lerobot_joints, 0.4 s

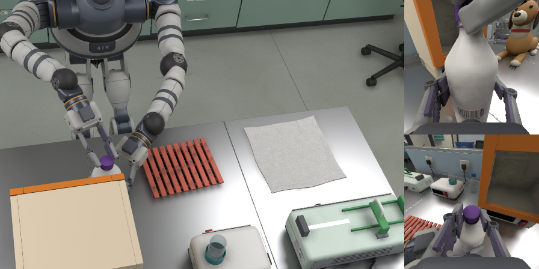R joints 142 21 68 60 -84 -34 25, 719 -95 212, 84 32 -44, 36 -93 0, 34. L joints 107 0 107 34 -68 -22 -40, 732 -90 100, 68 -70 -20, -72 -70 1, 79. Torso joints 379. Camera 1680 -243 1512, -59 25 -77, 25 96 12
{"right_j1.pos": 141.5, "right_j2.pos": 21.0, "right_j3.pos": 68.4, "right_j4.pos": 59.7, "right_j5.pos": -84.0, "right_j6.pos": -34.1, "right_j7.pos": 25.0, "right_grip.pos": 29, "left_j1.pos": 107.3, "left_j2.pos": -0.2, "left_j3.pos": 107.4, "left_j4.pos": 33.5, "left_j5.pos": -68.0, "left_j6.pos": -21.7, "left_j7.pos": -39.8, "left_grip.pos": 66, "t1.pos": 378.8}

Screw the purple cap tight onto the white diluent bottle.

{"right_j1.pos": 146.9, "right_j2.pos": 4.3, "right_j3.pos": 55.8, "right_j4.pos": 55.0, "right_j5.pos": -101.3, "right_j6.pos": -50.8, "right_j7.pos": 68.5, "right_grip.pos": 21, "left_j1.pos": 107.7, "left_j2.pos": -0.7, "left_j3.pos": 107.3, "left_j4.pos": 32.5, "left_j5.pos": -68.0, "left_j6.pos": -22.5, "left_j7.pos": -39.9, "left_grip.pos": 58, "t1.pos": 379.0}
